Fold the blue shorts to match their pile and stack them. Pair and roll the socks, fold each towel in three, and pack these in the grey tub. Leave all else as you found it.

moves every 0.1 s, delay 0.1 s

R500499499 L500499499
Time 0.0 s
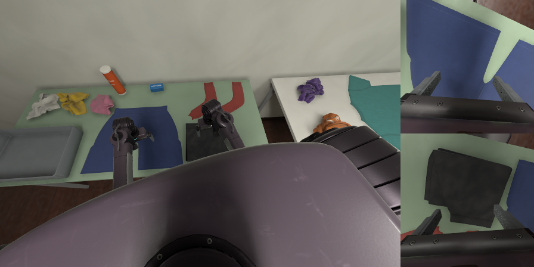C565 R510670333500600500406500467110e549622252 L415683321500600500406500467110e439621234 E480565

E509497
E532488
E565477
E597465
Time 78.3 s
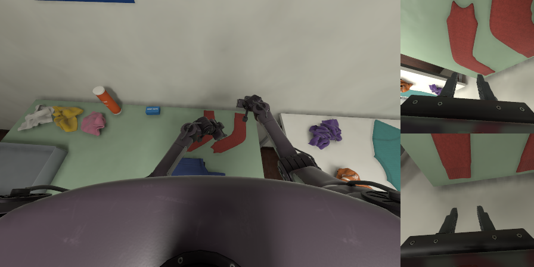C562 R569673395509579561401500514040e576611274 L533673343555579527457499590040e454621255 E500562

R499524499e497519504 L499525499e500520504
R499521499e498519504 L499522499e500519504
R499518498e499519503 L499519499e501519503
R499517498e499519503 L499517499e502519502
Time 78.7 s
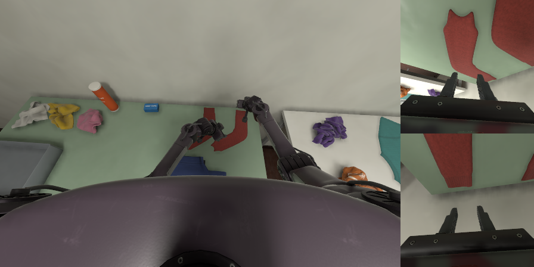C562 R569674395509579561401500514040e576610274 L533675343555579527457499590040e453621255 E500562

R500518498e498519503 L499518498e501519502
R500518499e498518504 L499518498e501519503
R499518499e498518504 L499518499e501519503
R499517499e499518503 L499517500e502519503
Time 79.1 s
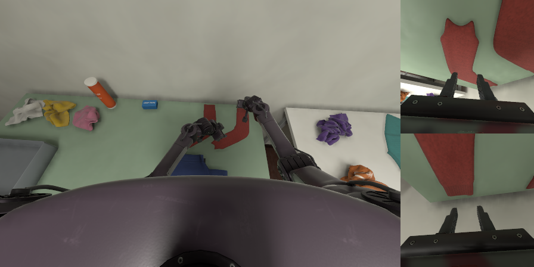C562 R569674395509579561401500514040e576610274 L533675343555579527457499590040e453621255 E500562

R499513499e500519502 L499514499e502519502
R499506499e500512502 L499506499e502513502
Le501504502
hold
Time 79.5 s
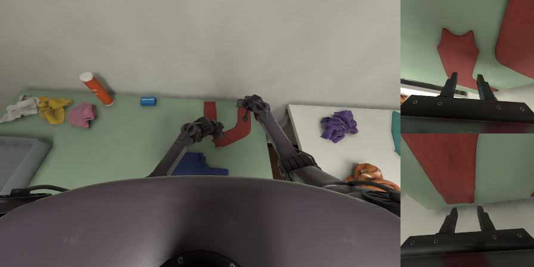C562 R569672395509579561401500514040e577609274 L533672343555579527457499590040e454620255 E500562

hold
hold
R499504498 L499505499
R498510498 L498511499
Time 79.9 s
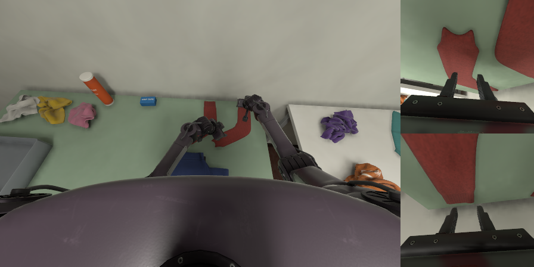C562 R569673395509579561401500514040e576609274 L533673343555579527457499590040e454620255 E500562

R498516498 L498516499500499499500
R498518498 L498518499
R498515497 L498515499
R498510497500500499500 L498510500
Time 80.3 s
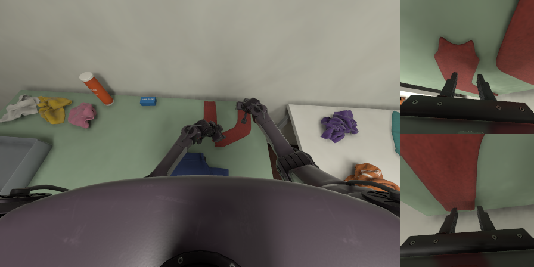C562 R568680395509579561401500514040e574609275 L532680343556579527456500590040e453620256 E500562

R499504498 L498505499
hold
hold
hold
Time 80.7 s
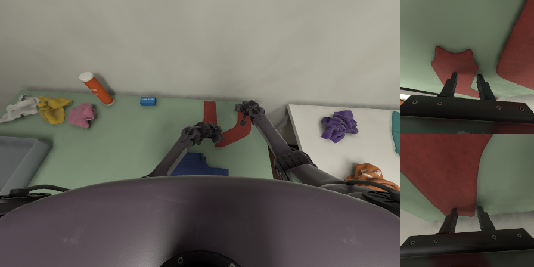C562 R568682394509579561401500514040e574609275 L532682343556578527456500590040e453620256 E500562

L500499499499500500500
hold
R500500500 L500500500
R500501500
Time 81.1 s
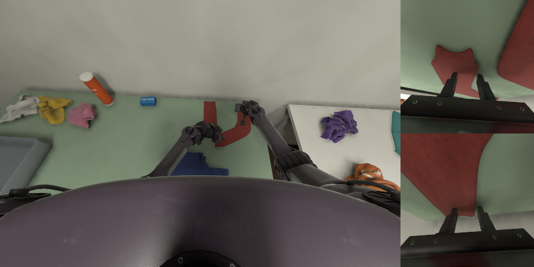C562 R568682395509579561401500514040e574609276 L532683343556579526456501590040e453619257 E500562

R499501500 L500501500
R499501500 L501502500
R499500500 L501502499
R499500500 L501502499
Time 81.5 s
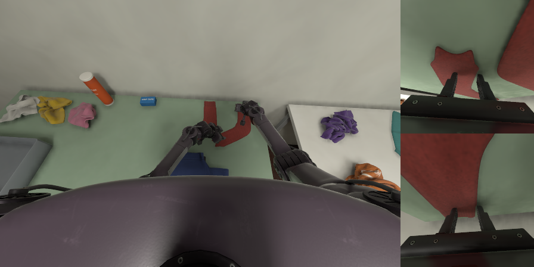C562 R568683395509579561401501514040e573609277 L533683344556579526456501590040e454619257 E500562

R499501500
R500502500 L500502500
hold
hold
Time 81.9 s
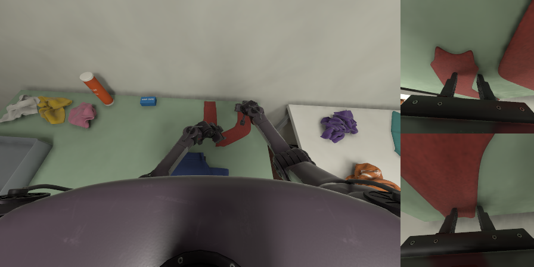C562 R568683396509578561401501514040e573608278 L534683344556579526456501590040e454619259 E500562

R499501500499500501490 L499502499500500500460
R500502500499500501490
R500502499500500500490
hold
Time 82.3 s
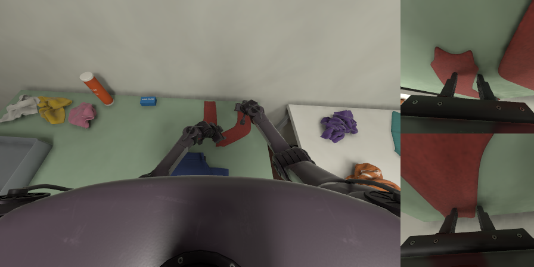C562 R568683396509579561401500515035e573608278 L534683344556578526457501590040e454619258 E500562

R499503499500500500490
R499503499499500500490
R499503499499500500490 L498503500
R499503499500500501490
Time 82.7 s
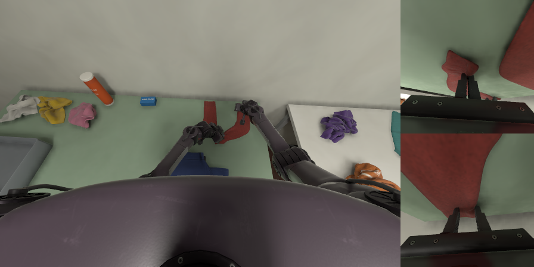C562 R568683397510579561401501515022e572608279 L534683345556578526457501590003e454619259 E500562

R499504498500500501490
R500504498499500500490 L499504500500500501500
R499504498499500500494
R499504499499500500494 L498503499
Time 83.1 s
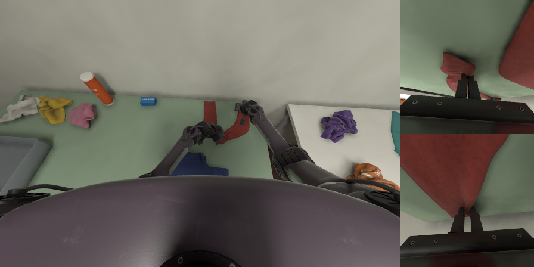C562 R568683397509578562401500515004e572608279 L534683345556578526457501590003e454619259 E500562

R500505498 L498504499
R500505498
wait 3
R500506498
hold
hold
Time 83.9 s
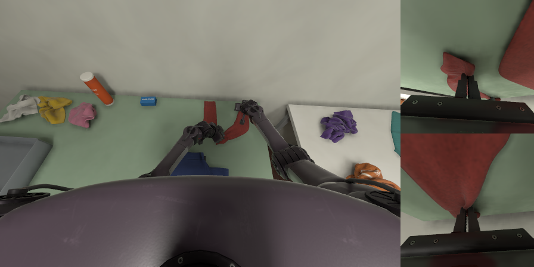C562 R569683398510578562401501515004e572608280 L534683345556578527457501590003e455619260 E500562

hold
hold
L499505499
R500505498
L498504499
hold
R500506498
L499505499
hold
hold
L498504499
L498505499
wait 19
L499505499
hold
hold
hold
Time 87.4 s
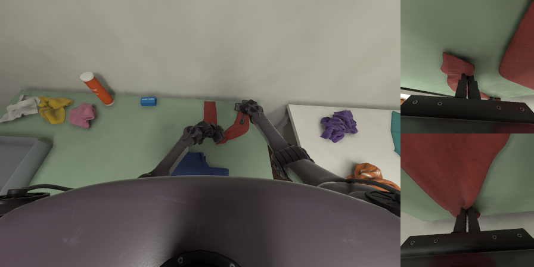C562 R568683398510578562401501515004e572608280 L534683345556578527457501590003e455619260 E500562

hold
L498504499
hold
L499505499
hold
hold
L498505499
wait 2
R500498496 L498497499
R499490495 L497488498
R498478495499500501500 L496478496500500501500
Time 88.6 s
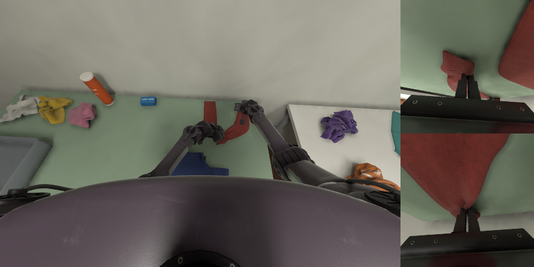C562 R568682396510579561401501515004e573608277 L533681344556579526457501590003e454619257 E500562

R494470494 L494472493
R492470491 L492471491
R490474491 L491474491501500500500
R486476491500499500500 L489477488
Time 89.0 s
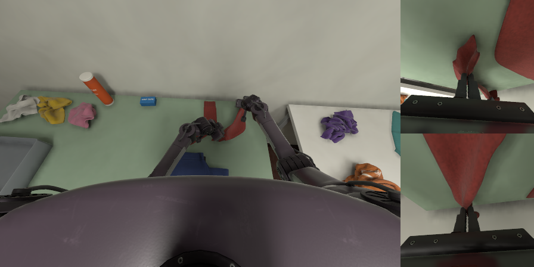C562 R565670394509579560401500515004e576611272 L530670341555579527456500590003e452621253 E500562

R482477489 L486478484500499501500
R478477487500499500500 L482478480
R475478486500498500500 L479478477500498500500
R472480486500498500500 L478480477500498499500
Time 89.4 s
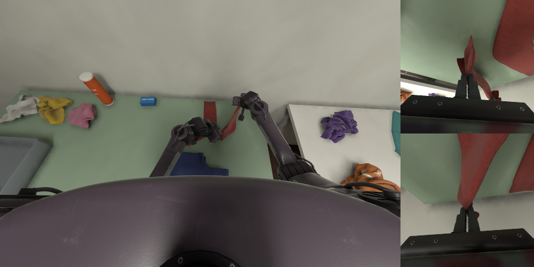C562 R556660388507579560401500512004e576613268 L523660333554579528454499589003e450622242 E500562

R470482487500498500500 L477483479500498499500
R470485490500498500500 L477487483500498500500
R472490493500497500500 L477490487499498500500
R474495497500497500500 L478494493499497500500e509498487
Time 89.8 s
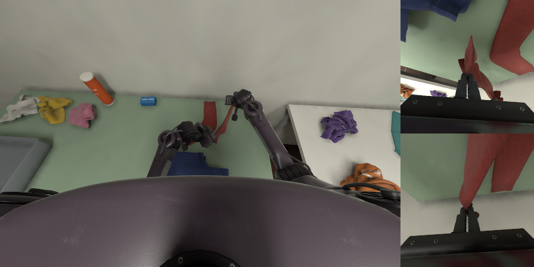C562 R544654384505579561400500509004e574614267 L513654326553579530452500587003e451622232 E500562

R475499501500497500500 L478500499500497500500
R476506507500497500500 L478507506500497500500
R478512513500497500500 L478512512500497500500
R483513513500498500500 L482513513
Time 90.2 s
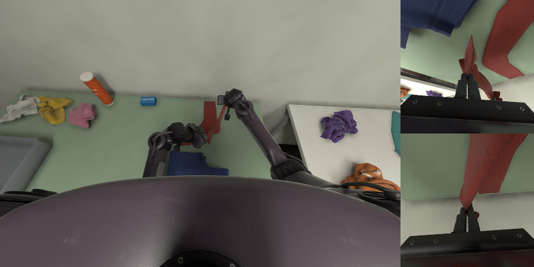C562 R534657388502580561400500504004e570613272 L504656328552579532448500585003e451622231 E500562

R488510509500498500500 L487511510500498500500
R494505504 L494505505
L498501500
hold
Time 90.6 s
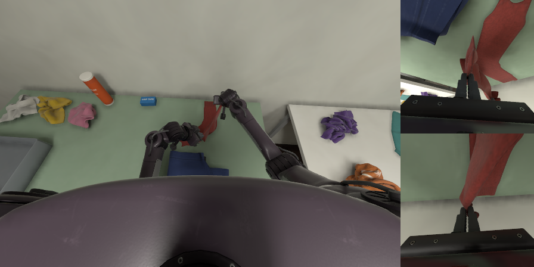C562 R530660390501580560400500503004e568612274 L501659331551579533446500584003e450622232 E500562

hold
hold
hold
hold
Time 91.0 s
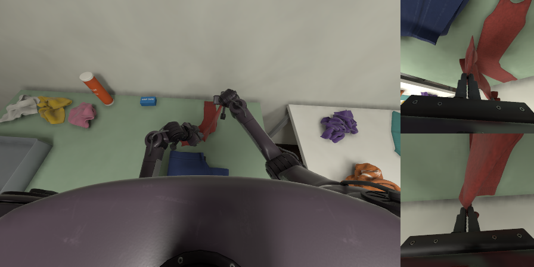C562 R531660390501580560400500503004e567612274 L500659331551579533446500584003e450622232 E500562

hold
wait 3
L500500499
R499501500 L499501500
R496505502 L496505502
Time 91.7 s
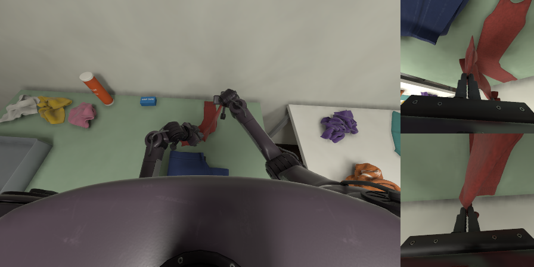C562 R531660390501580560400500503004e567612275 L501659331551579533446500584003e449622232 E500562

R492508504501500500500 L492509504501500500500
R488512506 L489513506
R486515507 L487516508
R486515508501500499500 L486517508
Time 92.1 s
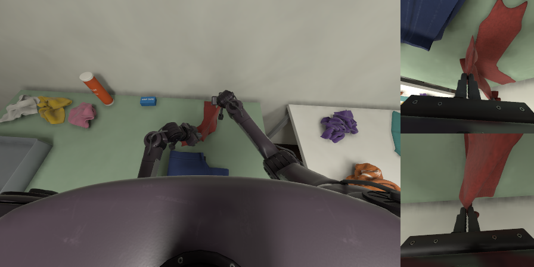C562 R527665393501579561400500503004e563610278 L497664334551579533446500584003e446622234 E500562

R486515508 L486516508
R486514508 L487516508
R487514508 L487515508
R487515507 L486515508
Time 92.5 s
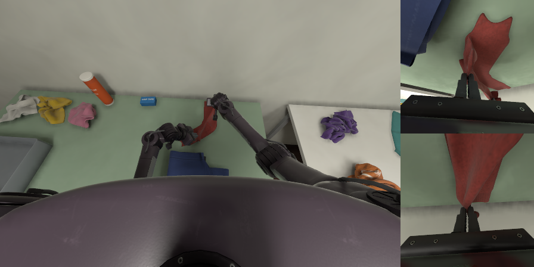C562 R521672397502579562400500503004e556607284 L491672338552579533446500584003e443623237 E500562

R486516508 L486516508
R486516508 L487516508e497500511
R488513507 L488514507
R492509504 L491509505
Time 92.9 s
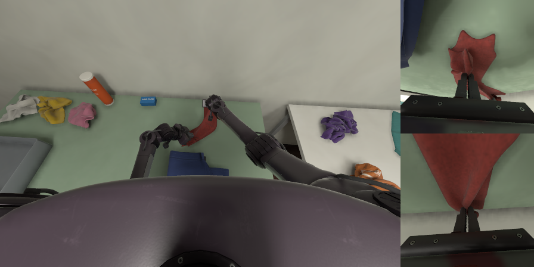C562 R515679401502579562400500503004e546600290 L486679341552579533446500584003e441623241 E500562

R496504501 L495505503
R499501499 L498502500
L500500499
R501498497
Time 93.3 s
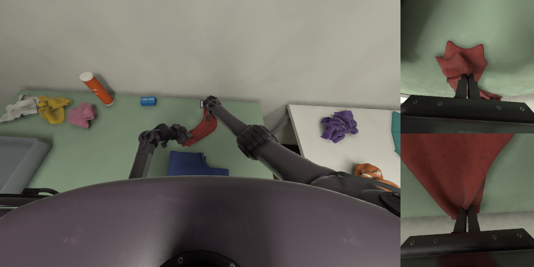C562 R513681403502579562400500503004e541597293 L483681343552579533446500584003e441623242 E500562

hold
hold
hold
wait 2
R499498498500499501540 L495499500500500499540
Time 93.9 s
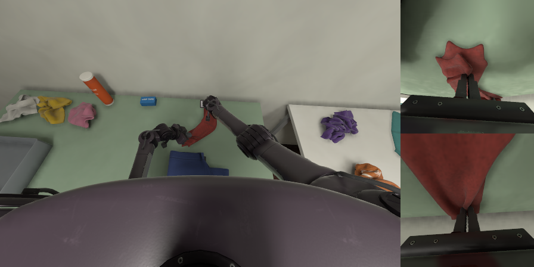C562 R513681402502579562400500503004e542597293 L483681343552579533446500584003e440623242 E500562

R497496497500499501540 L490498502500500499540
R497490494500500500540 L488491502500500500540
R498484489500500500540 L489484500500500500540
R499480485501500500533 L491481498500500500540
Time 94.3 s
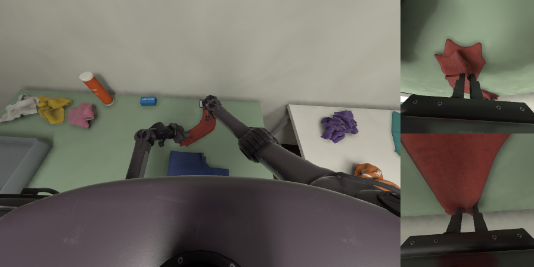C562 R512678400501579561400500502036e546602289 L479678344552579533446500584024e439622243 E500562

R500480482e521515485 L493481496500500500531
R500482482500500500500 L493483497
R500484483 L492486498
R501486483 L490487499500499500500
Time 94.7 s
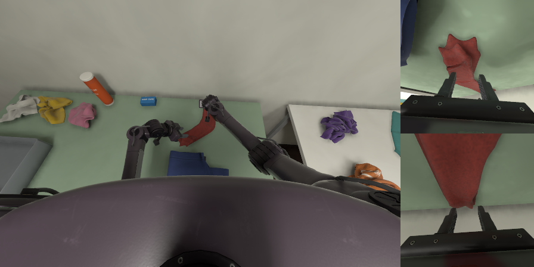C562 R511670393501579562400500502055e555608282 L475671343552579533446500584055e438622244 E500562

R503487483 L490488499
R505487483500499500500 L489488499500498500500
R507488482499499500500 L488489499500497501500
R509488482 L488489499500497501500
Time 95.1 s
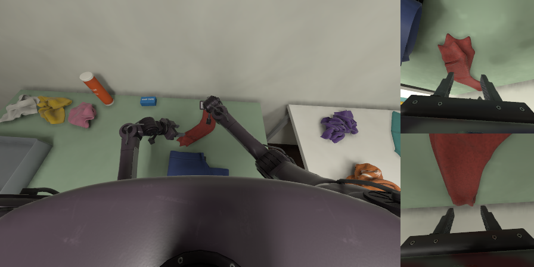C562 R513665386501579561400500501055e561612276 L470666343551579535443500582055e438622244 E500562

R510488482499499500500 L488490499499496500500e501500503
R512489482 L487490500499495500500
R513490482499498500500 L486491500499495501500e492500501
R515491481 L485492500500494501500e483499499
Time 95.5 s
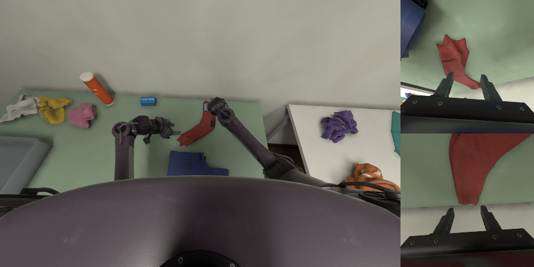C562 R518660378499580560400500499055e567615269 L464662343548580537438500578055e436622244 E500562

R516491481499498500500 L485493500500494501500e480498498
R517492481499498500500 L484493500499493501500e480497498
R518493481499498500500 L483494500499493501500e487498499
R520495480499498500500 L483495500499492501500e494499498
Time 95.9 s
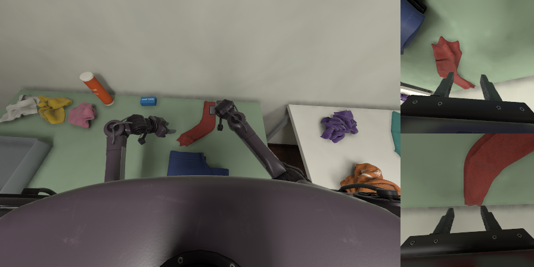C562 R525657370498581559400500496055e573617260 L457659344542581541430500571055e429621242 E500562

R519495480499498500500 L484497501499492501500e498500498
R516496484499499500500 L486498501500494501500
R512498489499499500500 L490499500500496500500
R506499494 L495499499500497500500
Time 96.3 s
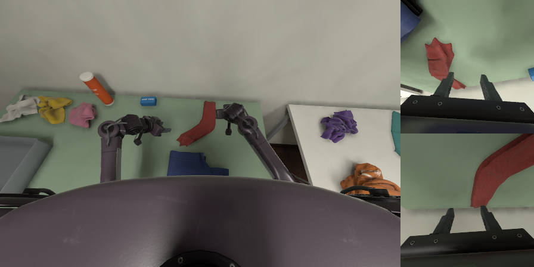C562 R532655363496582558400500494055e575618252 L451658345538581544424500564055e428621241 E500562

R502500498
hold
hold
L500499499
hold
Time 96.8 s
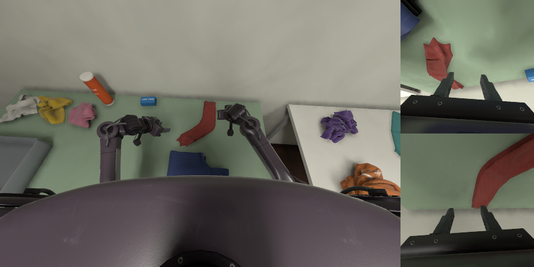C562 R532656363496582557400500494055e575619251 L450658344537581545423500563055e428621240 E500562

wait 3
R500497499e501497503 L500497499
R500492499e501492503 L500492499e500492503
R500485499e499485502 L500484499e500485503
R500479499e498481501 L501478499e499480504
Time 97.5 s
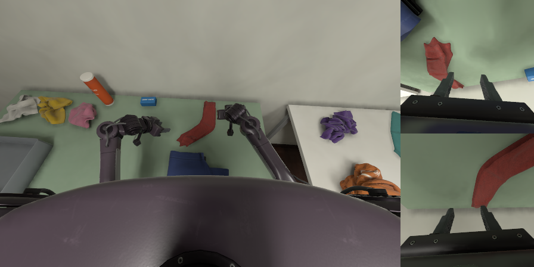C562 R532655363496582557400500494055e576617251 L450658344537582545423500563055e428620240 E500562

R500474498e497480501 L501473499e499479505
R500474498e497480501 L500475499e499479505
R500478499e499480502 L500478499e500479503
R501480500e499480502 L500479498e500480503
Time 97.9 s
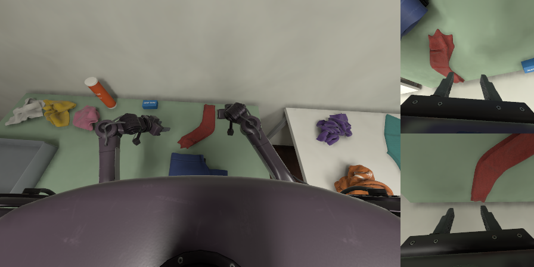C562 R532654363496582557400500494055e575617251 L450656345537582545423500563055e428620241 E500562

R501480500e499480502 L500480499e500480503
R500480499e499480502 L501480499e500480502
R500480499e499480501 L501480498e500480502
R501480499e499480501 L500481498e500480502
